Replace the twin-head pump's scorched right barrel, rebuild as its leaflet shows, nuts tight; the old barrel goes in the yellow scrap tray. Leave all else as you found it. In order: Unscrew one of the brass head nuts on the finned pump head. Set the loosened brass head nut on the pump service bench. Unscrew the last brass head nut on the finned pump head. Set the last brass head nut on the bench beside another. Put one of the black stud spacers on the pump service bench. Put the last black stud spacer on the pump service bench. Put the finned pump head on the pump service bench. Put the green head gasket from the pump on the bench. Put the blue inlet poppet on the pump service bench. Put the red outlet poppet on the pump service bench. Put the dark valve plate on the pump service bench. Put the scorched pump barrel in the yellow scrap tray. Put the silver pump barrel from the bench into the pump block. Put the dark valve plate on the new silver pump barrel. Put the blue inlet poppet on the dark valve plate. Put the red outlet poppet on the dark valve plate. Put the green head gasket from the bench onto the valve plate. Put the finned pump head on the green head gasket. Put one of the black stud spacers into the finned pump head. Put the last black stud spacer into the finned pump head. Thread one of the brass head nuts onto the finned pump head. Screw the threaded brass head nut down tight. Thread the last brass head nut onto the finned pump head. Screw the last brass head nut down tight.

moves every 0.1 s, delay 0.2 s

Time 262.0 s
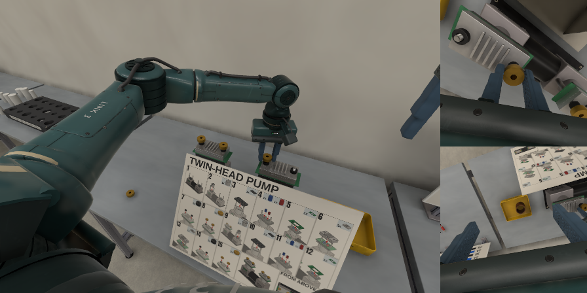C541 R578538289500600499412501548110e617496226 L541601353501600501401500516029e469538335 E529540

L500502499499558500500
L500502499500558500500e499500500
L500502499500557500500
L500502499500557501500
L500502499500557501500
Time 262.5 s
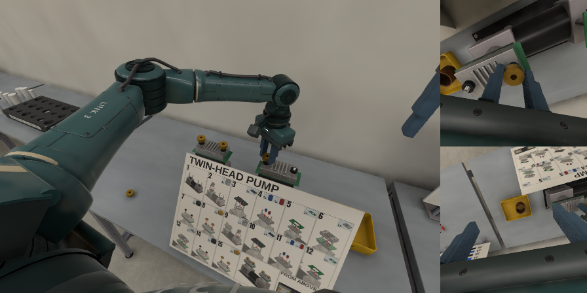C541 R578537289500600499412501548110e617495226 L541601353500600500463500593029e469538335 E529540

L500502499499558500500e500502500
L500502499499557500500
L500502499500558500500
L500502499500558500500e500500500
L500502499499557501500
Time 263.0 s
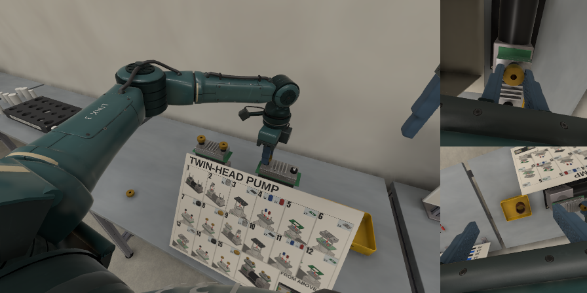C541 R578538289500600499412501548110e617495226 L541601353500600500559499580029e469539335 E529540

L500502499500557501500
L500502500500557500500
L500502499499558501500e502502500
L500502499499558501500
L500502499500557500500e500499500
